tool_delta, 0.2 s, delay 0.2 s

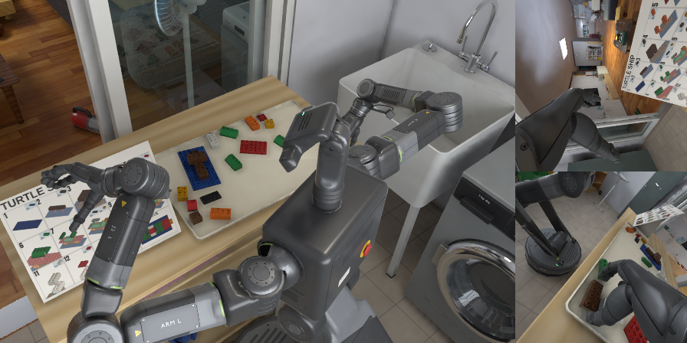R 350 1154 1242, 0 100 0, -73 0 -68, 73, tips 15 3 124, 24 90 125, 6 91 125, -10 40 66, -21 40 59. L -370 788 656, -71 62 -33, 52 15 -84, 96, tips 15 12 123, 21 -106 124, 4 -106 125, -13 -107 122, -28 -104 102. Base. Camera 1201, 3 72 70, 100 -4 0

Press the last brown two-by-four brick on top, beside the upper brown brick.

R500499518500500500500t500501500i500500500m500499500r500500500l499500500 L500500500500500500500 B500500500
